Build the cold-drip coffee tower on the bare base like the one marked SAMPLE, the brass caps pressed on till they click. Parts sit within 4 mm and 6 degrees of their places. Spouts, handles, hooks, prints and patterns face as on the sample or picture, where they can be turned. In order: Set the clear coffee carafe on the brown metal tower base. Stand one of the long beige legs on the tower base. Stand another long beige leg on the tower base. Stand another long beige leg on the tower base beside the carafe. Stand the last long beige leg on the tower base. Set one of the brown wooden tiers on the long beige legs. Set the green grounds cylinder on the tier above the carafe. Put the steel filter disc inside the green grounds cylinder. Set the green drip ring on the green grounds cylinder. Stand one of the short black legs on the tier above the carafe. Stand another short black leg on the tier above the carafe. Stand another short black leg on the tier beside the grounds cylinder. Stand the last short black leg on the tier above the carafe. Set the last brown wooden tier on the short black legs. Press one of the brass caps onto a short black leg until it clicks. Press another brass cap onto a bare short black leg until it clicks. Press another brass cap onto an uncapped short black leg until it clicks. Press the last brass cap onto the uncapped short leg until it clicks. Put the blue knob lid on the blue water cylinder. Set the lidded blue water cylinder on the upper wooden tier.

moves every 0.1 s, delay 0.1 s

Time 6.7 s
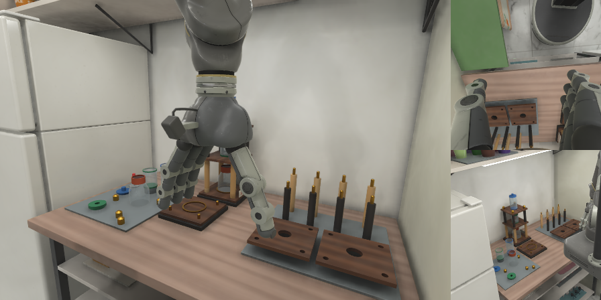C512 R497543346500600500419500559152t500408676i530590678m500590678r470590678e441394329

hold
R497499503
R493497508
R486495516500499500500
R478495524500497500500
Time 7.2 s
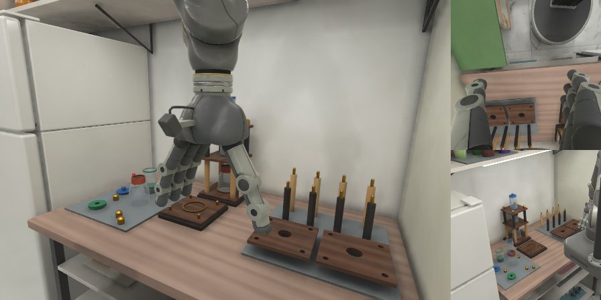C512 R495542348500600500419500558152t500408676i530590678m500590678r470590678e441393330

R470495531500496500500
R466494536500495500500
R464494539500494500500
R463494540500494500500
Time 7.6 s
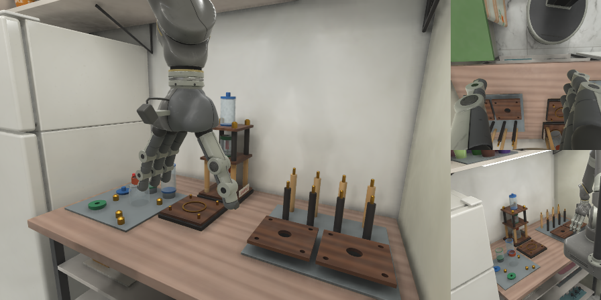C512 R482540363501600500415500553152t500408676i530590678m500590678r470590678e434389336

R463494539500494501500
R463494539500493501500
R462494538500493500500
R461494536500493500500
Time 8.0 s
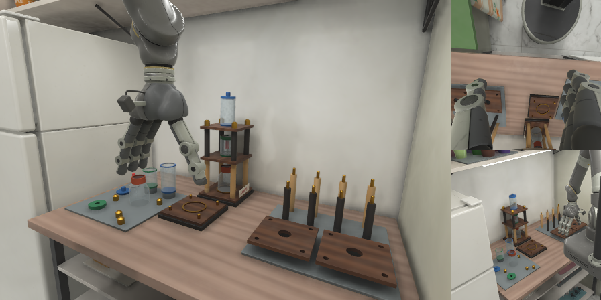C512 R466537381500600500410501544152t500408676i530590678m500590678r470590678e426385344

R458494534501492501500
R457494532501492501500
R455494529500493501500
R454494527500493501500
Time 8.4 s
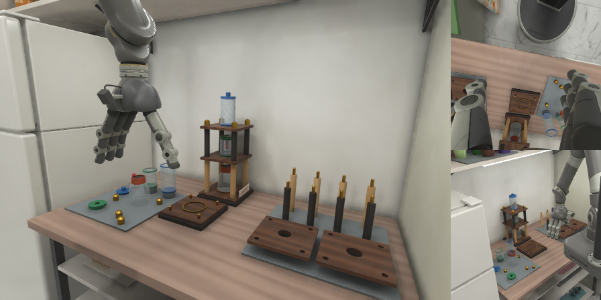C512 R448534396501600500406501533152t500408676i530590678m500590678r470590678e418383351

R452495524500492500500
R451494522500492500500
R450494519500493501500
R449494516501493501500
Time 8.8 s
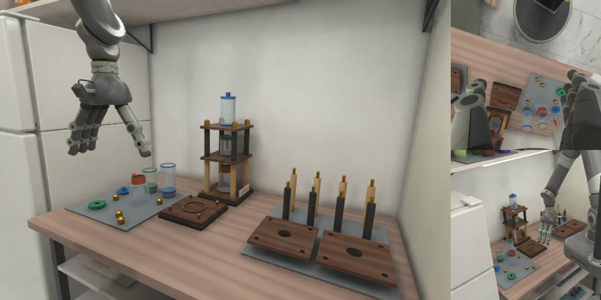C512 R426532407501600499403501522152t500408676i530590678m500590678r470590678e409381355

R449494514501493501500
R448494512500493501500
R448495512500493501500
R448495512500494501500
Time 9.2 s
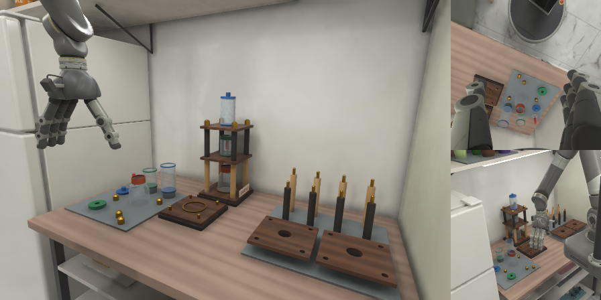C512 R403529414501600500401501512152t500408676i530590678m500590678r470590678e401379357

R449494512500495501500
R451494511500495501500
R458496509500496501500
R469497507500497501500
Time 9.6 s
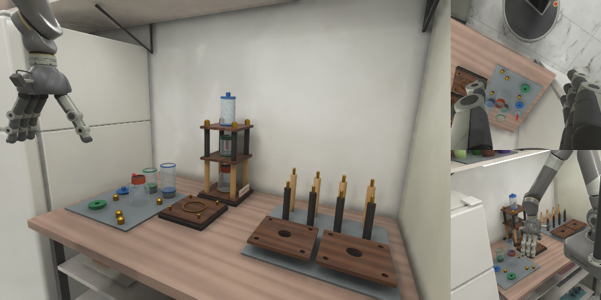C512 R381526420501600500400501504152t500408676i530590678m500590678r470590678e394379361

R481498505
R490499503
R495500501
hold
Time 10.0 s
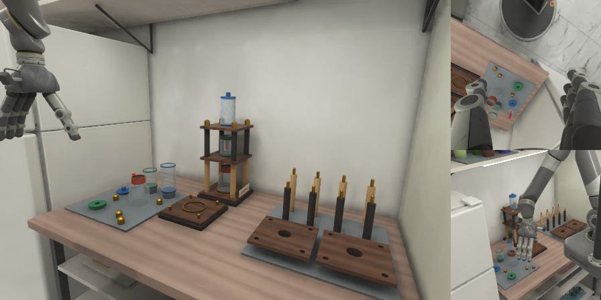C512 R374526422500600500400500502152t500408676i530590678m500590678r470590678e392379363

hold
hold
Ri500503499r500503499
Ri500513494r500513494
Ri500520490r500520490
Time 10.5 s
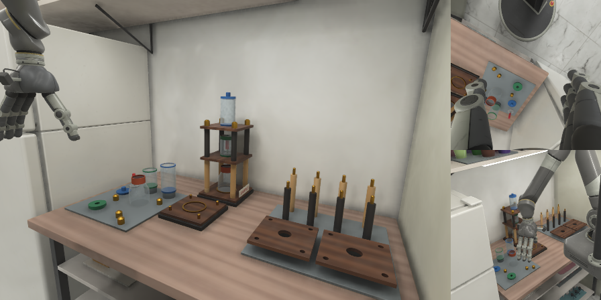C512 R373526422500600500400500502152t500408676i530592678m500590678r470592678e392379363

Ri500527483r500527483
Ri500521485r500521485
Ri500514489r500514489
Ri500507494r500507494
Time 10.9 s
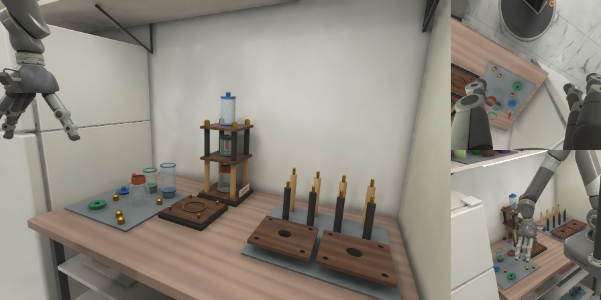C512 R373526422500600500400500502152t500407676i530620661m500590678r470620661e392379363

hold
hold
B500500498
B500500491
B500500482
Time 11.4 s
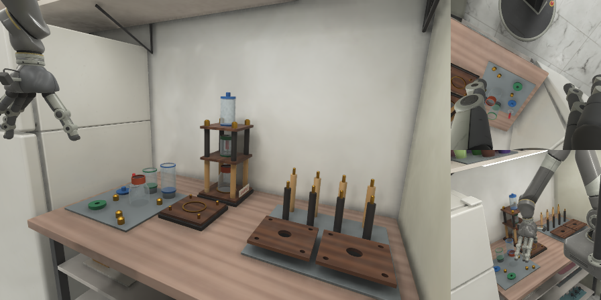C512 R373526422500600500400500502152t500407676i530624657m500590678r470624657e392379363

B500500473
R501500500 B500500465
R501500500 B500500457
B500500450
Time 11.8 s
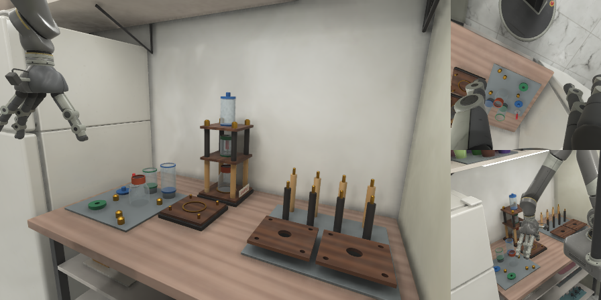C512 R382526421500600500400500510152t500407676i530625657m500590678r470625657e396379362

R501500500 B500500444
B500500438
B500500432
B500500428
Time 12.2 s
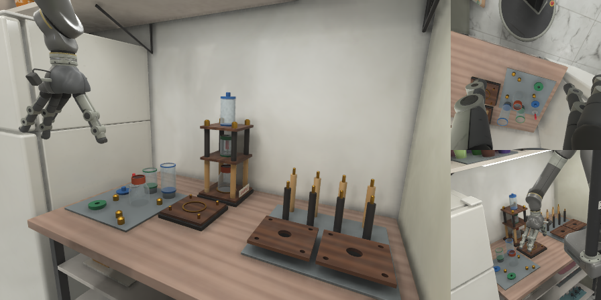C512 R399526418500600500404500527152t500407676i530625657m500590678r470625657e403379357

B500500425
B500500422
B500500420
B500500420
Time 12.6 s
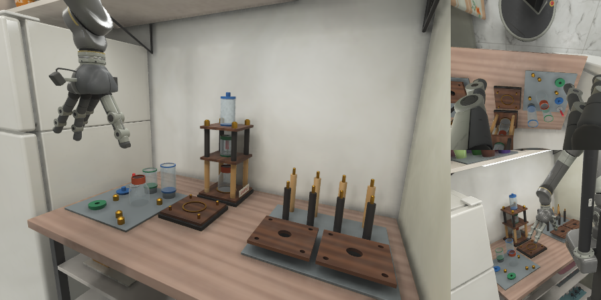C512 R422526409499600500412500548152t500407676i530625657m500590678r470625657e411379348

B500500420
R500500499 B500500421
B500500423
B500500426
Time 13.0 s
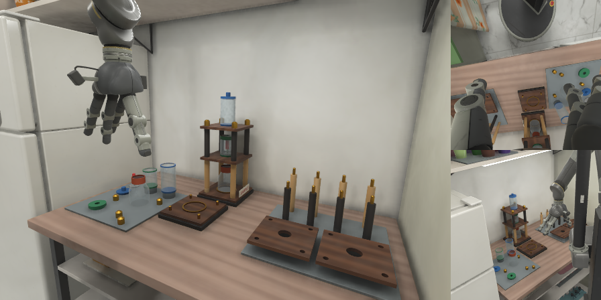C512 R443526394499600500427500568152t500407676i530625657m500590678r470625657e418379338

R500500500500500499500 B500500430
B500500435
B500500441
B500500448
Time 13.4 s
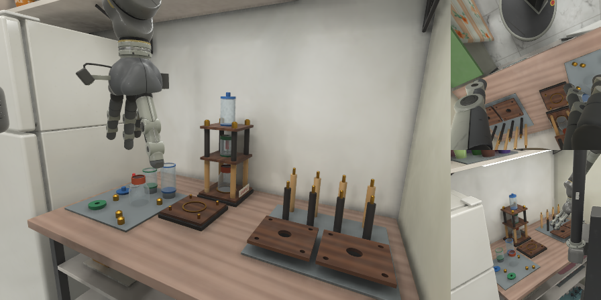C512 R458526376500600500443500582152t500407676i530625657m500590678r470625657e421379327

B500500455
B500500462
B500500470
R500500501 B500500478
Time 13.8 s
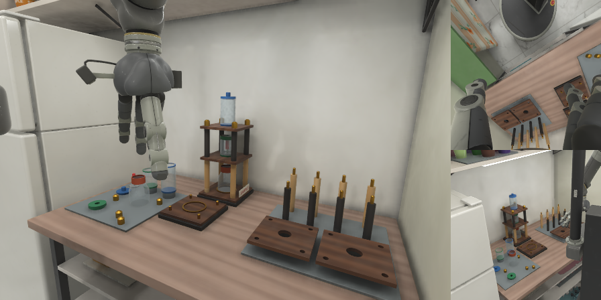C512 R466526363500600500456500590152t500407676i530625657m500590678r470625657e422379320

B500500487
R499499501 B502500495
B510500500
R500500500 B525500501
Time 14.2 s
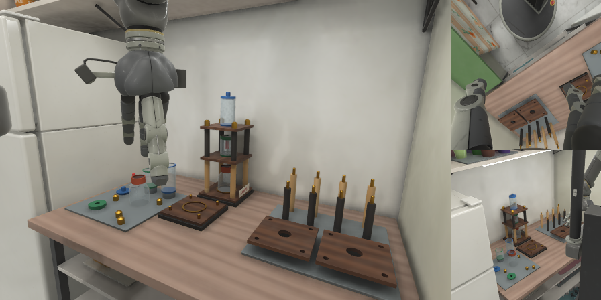C512 R468526359500600500460500592152t500407676i530625657m500590678r470625657e423379318

B540500500
B549500500
B551500500
B546500500
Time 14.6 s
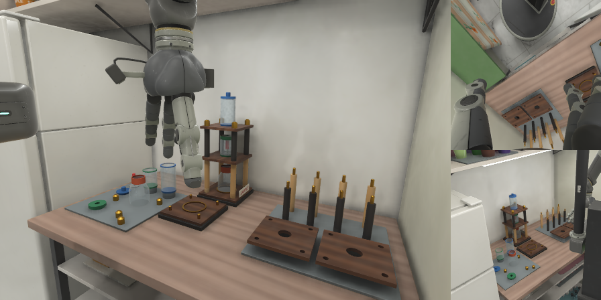C512 R483526356500600500460500592152t500407676i530625657m500590678r470625657e438379315

B535500499
B520500499
B506500502
B499500511
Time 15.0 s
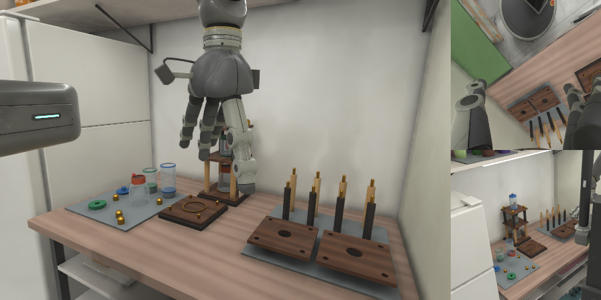C512 R500526353500600500460500592152t500407676i530625657m500590678r470625657e453379312

B499500522
B500500533
R502501501 B500500543
R499500501 B500500552
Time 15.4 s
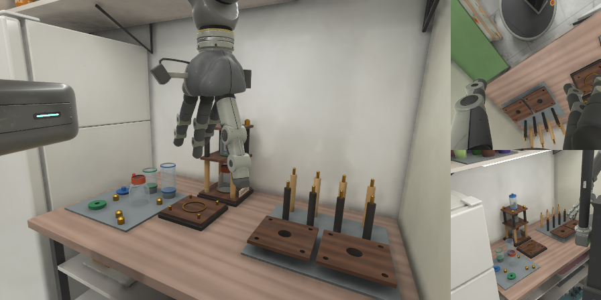C512 R496526359500600500455500589152t500407676i530625657m500590678r470625657e453379315

B500500560
R499500500500499500500 B500500567
B500500572
R500500500 B500500575
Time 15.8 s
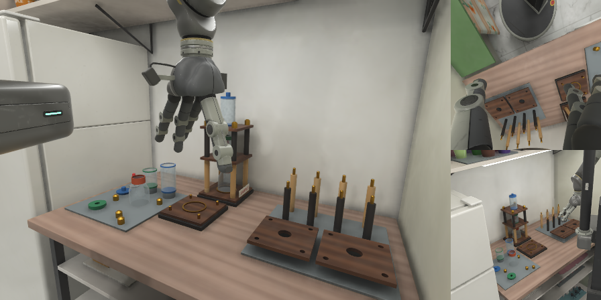C512 R485526375500600500439500579152t500407676i530625657m500590678r470625657e451379324

B500500576
B500500577
B500500575
B500500572
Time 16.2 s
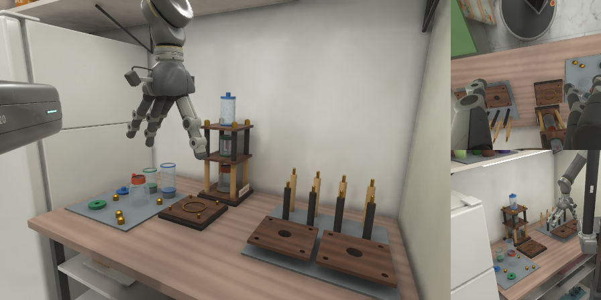C512 R468526393500600500422500562152t500407676i530625657m500590678r470625657e447379335

B500500567
B500500561
B500500553
B500500544
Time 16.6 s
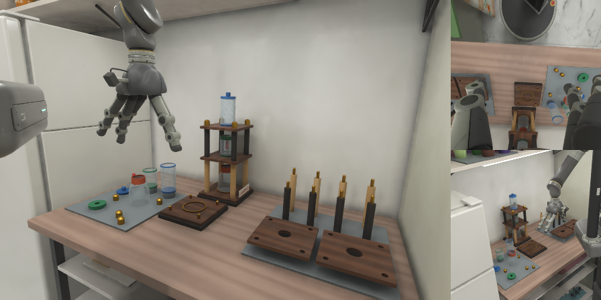C512 R450526404500600500411500545152t500407676i530625657m500590678r470625657e441379344

B500500534
R501500500 B500500523
B500500512
R502500499500501500500
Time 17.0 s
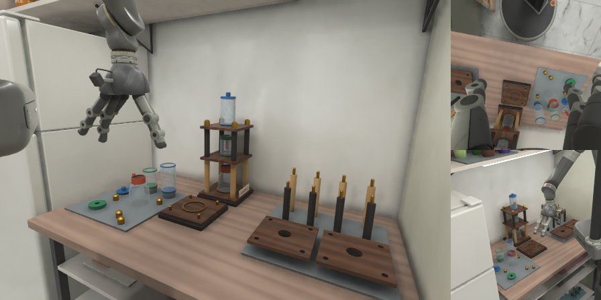C512 R439526409500600500406500535152t500407676i530625657m500590678r470625657e437379348

hold
hold
hold
hold
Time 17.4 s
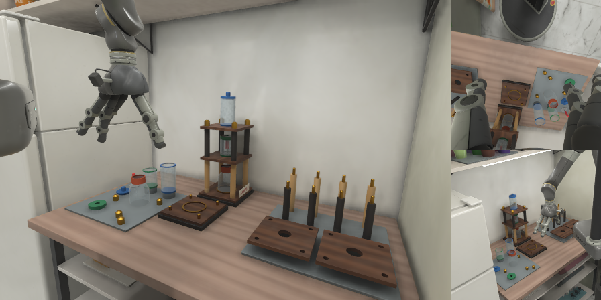C512 R439526409500600500406500535152t500407676i530625657m500590678r470625657e437379348

R500503500e500503500
R500509500e500509500
R500516500e500516500
R500521500e501520501
R500525500e502522504
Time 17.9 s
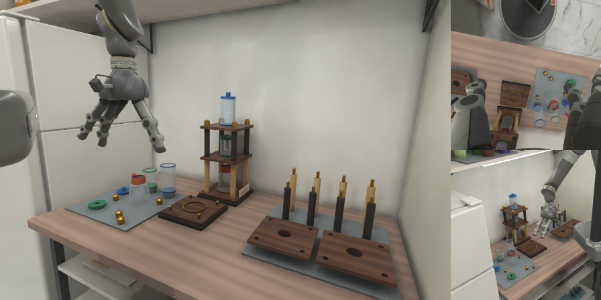C512 R439530409500600500406500535152t500407676i530625657m500590678r470625657e437383348

R500523500e501521502
R500521500e500521500
R500520499e500520499
R500520499e500520500
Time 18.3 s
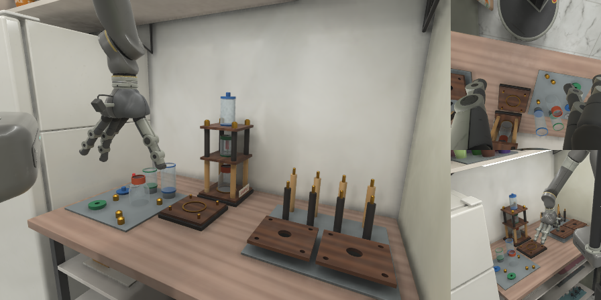C512 R439541409500600500406500535152t500407676i530625657m500590678r470625657e438393349

R500520500e500520500
R500520501e500520500
R500519500e499520499
R500519500e499520499
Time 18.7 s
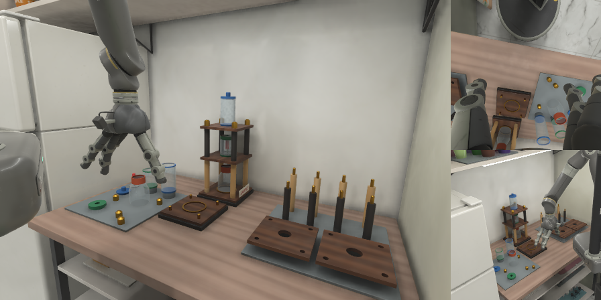C512 R439550409500600500406500535152t500407676i530625657m500590678r470625657e438402349

R500519500e500520499
R500520500e500520500
R501520500e500520500
R500516500e498519497
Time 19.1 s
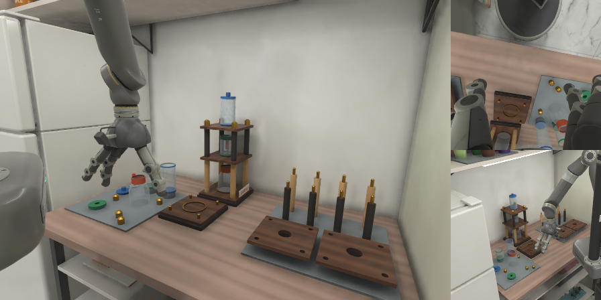C512 R439559409500600500406500535152t500407676i530625657m500590678r470625657e438411349

R500510500e497514494
hold
hold
hold
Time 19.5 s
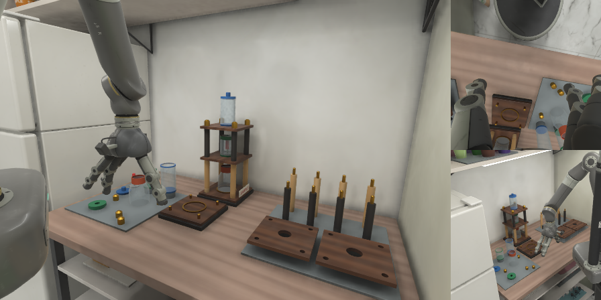C512 R439563409500600500406500535152t500407676i530625657m500590678r470625657e437417348

hold
hold
R498500507t500505500m500495500
R495498515t500512500m500488500
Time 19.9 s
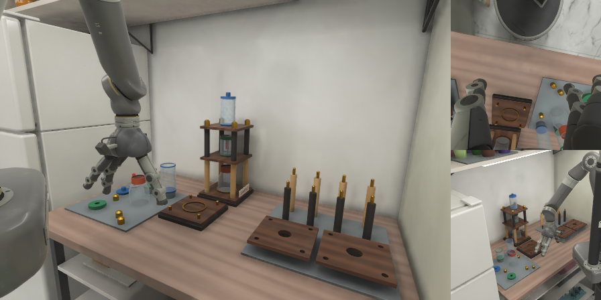C512 R439563409500600500406500535152t500407676i530625657m500590678r470625657e437417348

R492498526t500511500m500489500
R489497535t500510499m500490499
R487497542t500508499m500490499
R485496547t500507500m500489500
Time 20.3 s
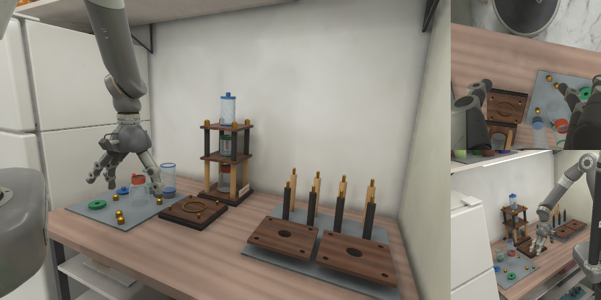C512 R436562420500600500406500535134t500420676i530625657m500577678r470625657e439420354

R484496548501500501500t500506500m500488500
R485496547t500507500m500488500
R486496547501501501500t500507500m500488500
R485496548t500508499m500488500
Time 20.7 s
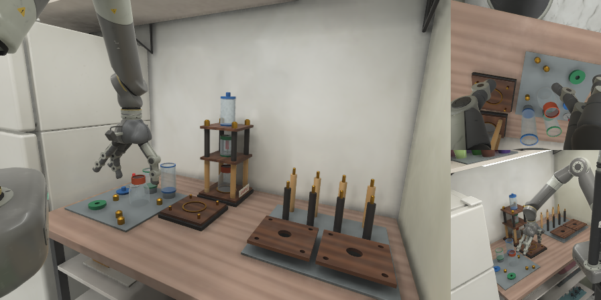C512 R430560441499600500406500535111t500428676i530625657m500562678r470625657e441427367

R485496548t500508499m500489500
R485497547t500509500m500495500
R486498543t500509500m500496500
R488500538t500510500m500498500
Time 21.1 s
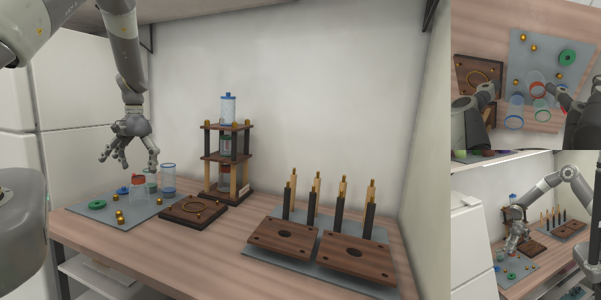C512 R424559463499600500407499536090t500437676i530625657m500550678r470625657e440436381

R492505526t500510500
R496509515t500501500i500499501m500494500r500499501
R498508506501500501500t500510499i500495505m500480497r500495505
R500505501t500502500i500501500m500498500r500501500
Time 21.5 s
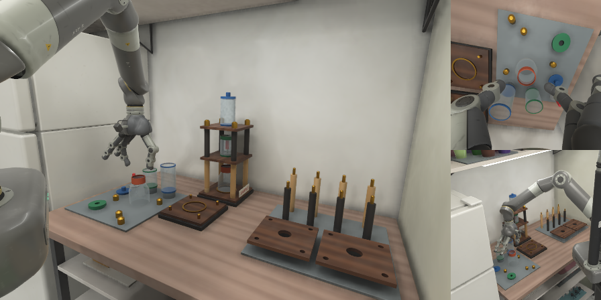C512 R420561475499600500407499536078t500446676i530624657m500547678r470624657e438444390

Rt500503500m500507501
Ri500502498r500502498
Rm500506500
R500500500
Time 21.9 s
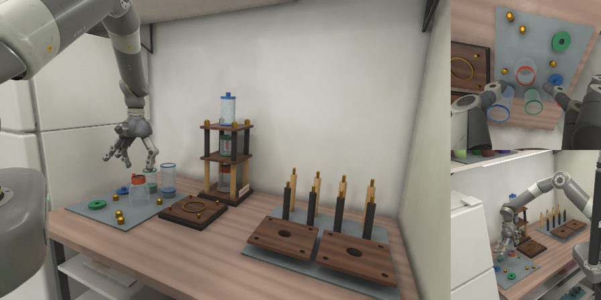C512 R420562475498600500407498536073t500449676i530624658m500546678r470624658e438445390

R500501500t500504500m500495500
R499508499t500505500m500495500
R499515499t500505500m500495500
R500522499t500505500m500495500
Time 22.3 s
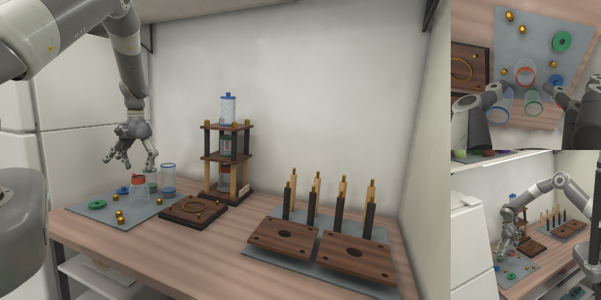C512 R420565475498600500407498536068t500453676i530622659m500544678r470622659e438446391

R500525499t500505500m500495500
R500521499t500505500m500495500
R500515500t500505500m500495500
R500507500t500505500m500495500
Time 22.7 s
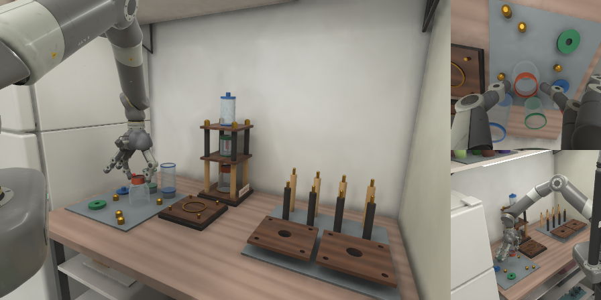C512 R420574475498600500407498536058t500458676i530622659m500539678r470622659e439450394

Rt500505500m500495500
Rt500505500m500495500
R500500500t500505500m500495500
Rt500505500m500499500
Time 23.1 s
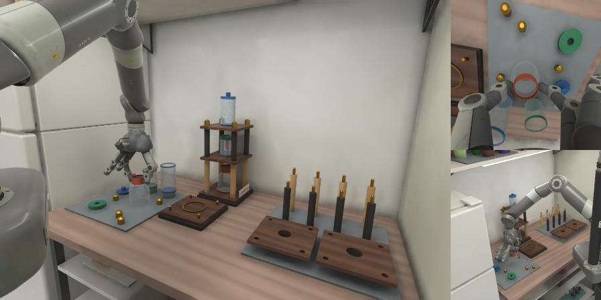C512 R420575475498600501407498536047t500463676i530622659m500533678r470622659e439451395

Rt500505499i500501499m500491498r500501499
Rt500510497i500498502m500482495r500498502
Rt500515496i500494505m500474492r500494505
Rt500515496i500492506m500476492r500492506
Rt500516496i500492506m500475492r500492506
R500498499i500494504r500494504
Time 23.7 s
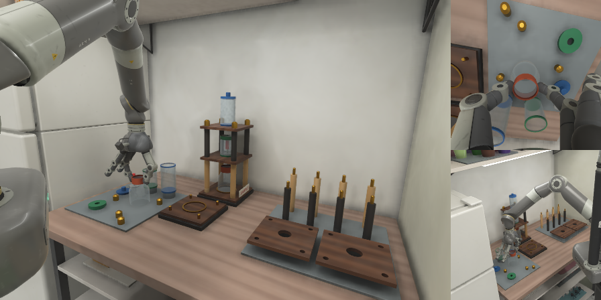C512 R420575475498600501407498536043t500465676i530615665m500531678r470615665e439451395

R500491499i500498501r500498501
R502483499
R510479497
R519479495
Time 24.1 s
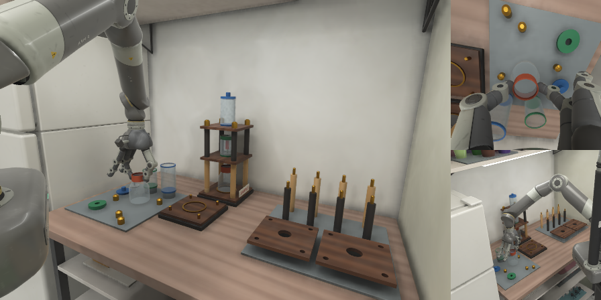C512 R420572475498600501407498536043t500465676i530604673m500531678r470604673e439449393

R529482492500499500500
R537485489
R545489487
R549491486500499500500i500504497r500504497
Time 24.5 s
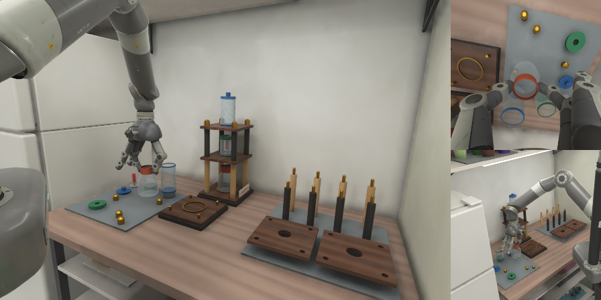C512 R432564471498600501406498535043t500465676i530603673m500531678r470603673e444443387

R550493486
R549494486499499500500
R549495486499499500500
R548497487500499500500
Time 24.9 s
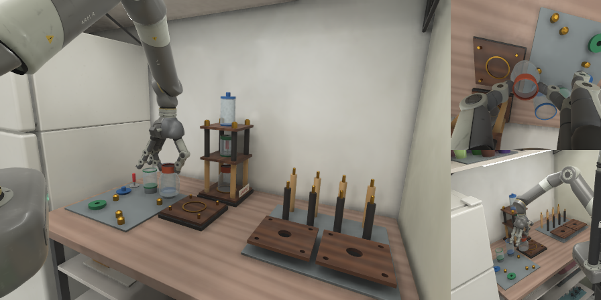C512 R453561464498600501406498534043t500465676i530601674m500531678r470601674e453441379

R541503488500499500500
R532509491
R520513494
R510514497500500499500
